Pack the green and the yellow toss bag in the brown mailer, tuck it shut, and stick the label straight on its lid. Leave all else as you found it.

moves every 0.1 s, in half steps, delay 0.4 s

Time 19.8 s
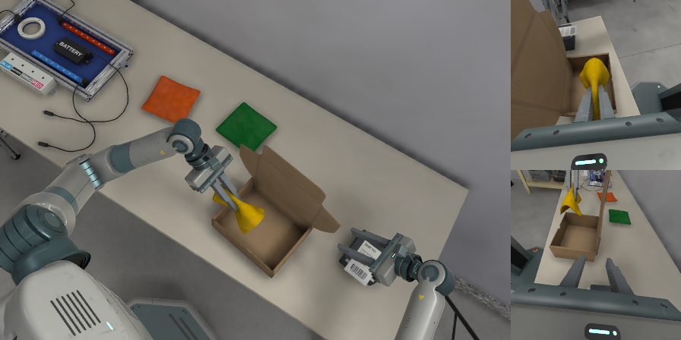C566 R582804328442564551566500575050e579771220 L513809349551576459438500422013e409803368

hold
hold
hold
hold
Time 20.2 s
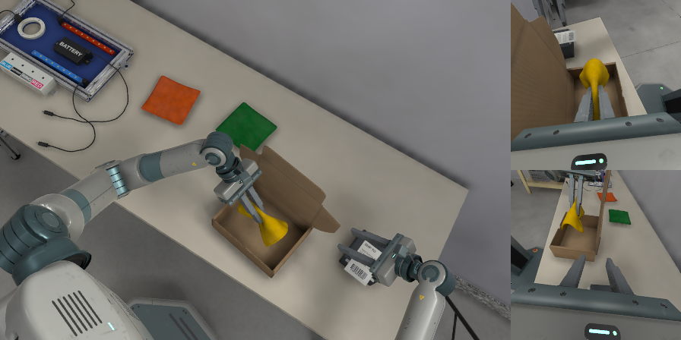C566 R583804327442564551566501575050e579771220 L526812343549576458435500424013e420803365

L498498499
hold
hold
L497498500
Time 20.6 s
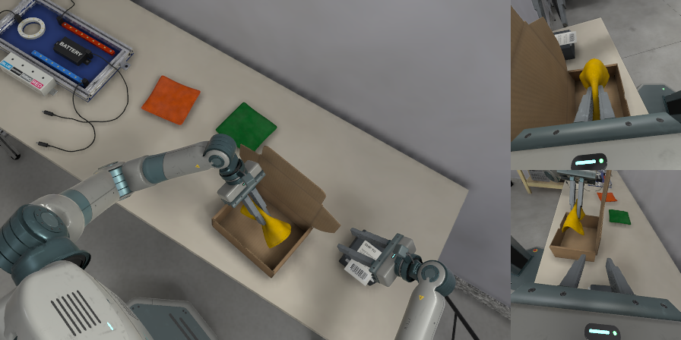C566 R582804327442564551566500575050e579771220 L528813343549576458435500424013e421804365

hold
hold
hold
hold
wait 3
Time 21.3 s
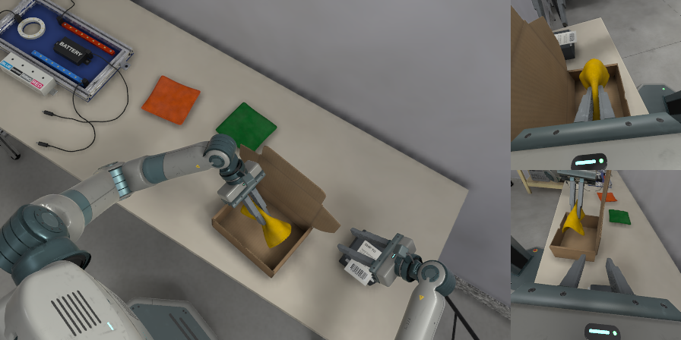C566 R582804327442564551566500575050e579771220 L528813343549576458435500424013e421804365

hold
hold
hold
hold
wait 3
